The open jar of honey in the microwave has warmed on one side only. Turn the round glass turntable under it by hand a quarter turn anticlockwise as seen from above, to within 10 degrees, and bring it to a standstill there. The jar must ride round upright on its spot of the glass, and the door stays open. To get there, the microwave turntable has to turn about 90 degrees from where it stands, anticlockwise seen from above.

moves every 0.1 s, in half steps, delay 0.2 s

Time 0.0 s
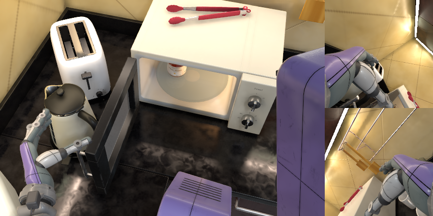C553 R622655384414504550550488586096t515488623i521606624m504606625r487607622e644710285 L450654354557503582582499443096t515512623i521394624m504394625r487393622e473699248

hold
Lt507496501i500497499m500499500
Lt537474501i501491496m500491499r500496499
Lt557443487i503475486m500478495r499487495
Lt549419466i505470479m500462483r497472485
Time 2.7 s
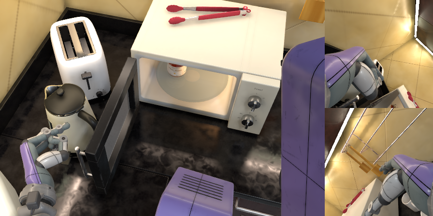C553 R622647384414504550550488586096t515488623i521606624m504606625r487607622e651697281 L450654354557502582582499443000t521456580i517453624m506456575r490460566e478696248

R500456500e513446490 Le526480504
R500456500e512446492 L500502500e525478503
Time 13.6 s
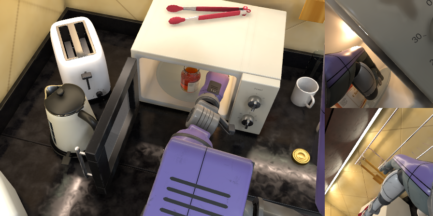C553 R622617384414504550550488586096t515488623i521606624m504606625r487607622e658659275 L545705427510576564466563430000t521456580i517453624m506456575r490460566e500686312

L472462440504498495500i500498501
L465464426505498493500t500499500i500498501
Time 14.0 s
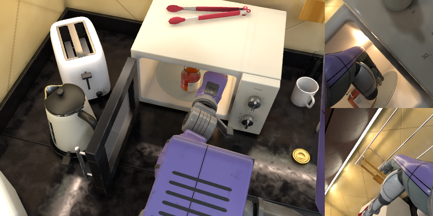C553 R622617384414504550550488586096t515488623i521606624m504606625r487607622e658659275 L540697417512574566468566432000t521456580i518454624m506456575r490460566e494688301

L461478414507500494500
L461482418505498493500
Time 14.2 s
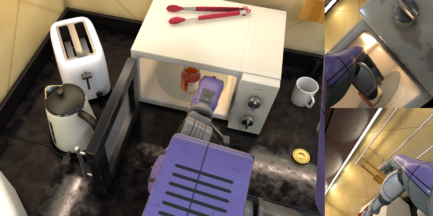C553 R622617384414504550550488586096t515488623i521606624m504606625r487607622e658659275 L536694409513572568470568433000t521456580i518453624m506456575r490460566e490688292

L469486432505498493500
L473490442504500495500
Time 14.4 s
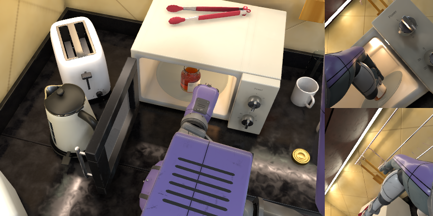C553 R622617384414504550550488586096t515488623i521606624m504606625r487607622e658659275 L532691400515570569472570435000t521456580i518452624m506456575r490460566e486686282

L483494461503500497500
L490496477
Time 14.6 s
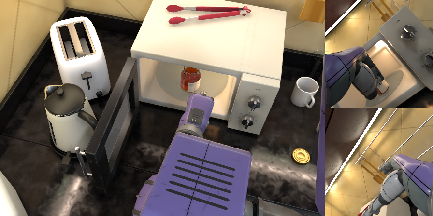C553 R622617384414504550550488586096t515488623i521606624m504606625r487607622e658659275 L529690393516569571474572436000t521456580i518452624m506456575r490460566e484685275

L495500490
hold
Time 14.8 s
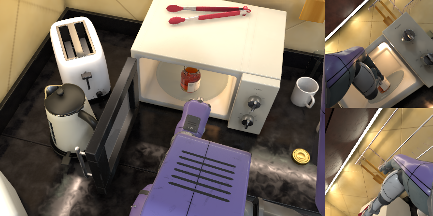C553 R622617384414504550550488586096t515488623i521606624m504606625r487607622e658659275 L527689389516568571474573436000t521456580i518452624m506456575r490460566e483684272

hold
L500500500
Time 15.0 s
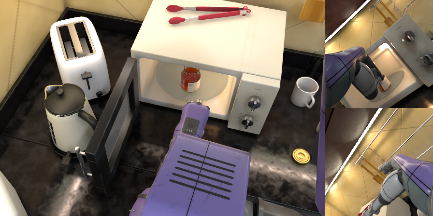C553 R622617384414504550550488586096t515488623i521606624m504606625r487607622e658659275 L527689388516568571475573436000t521456580i518452624m506456575r490460566e483684271

hold
hold
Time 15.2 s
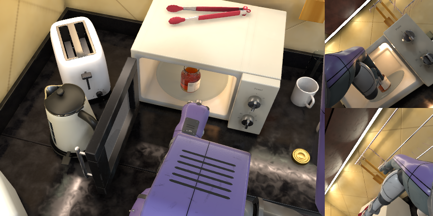C553 R622617384414504550550488586096t515488623i521606624m504606625r487607622e658659275 L527689388516568571475573436000t521456580i518452624m506456575r490460566e483684271

hold
hold
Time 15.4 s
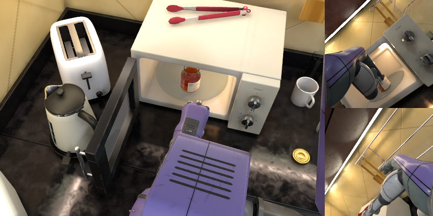C553 R622617384414504550550488586096t515488623i521606624m504606625r487607622e658659275 L527689388516568571475573436000t521456580i518452624m506456575r490460566e483684271

hold
hold
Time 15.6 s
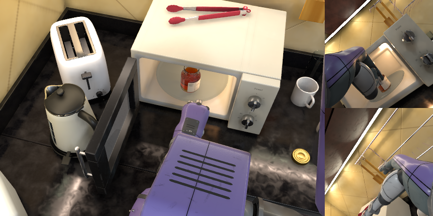C553 R622617384414504550550488586096t515488623i521606624m504606625r487607622e658659275 L527689388516568571475573436000t521456580i518452624m506456575r490460566e483684271

hold
hold
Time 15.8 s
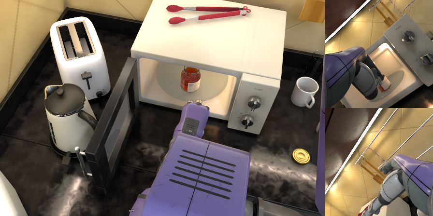C553 R622617384414504550550488586096t515488623i521606624m504606625r487607622e658659275 L527689388516568571475573436000t521456580i518452624m506456575r490460566e483684271

done
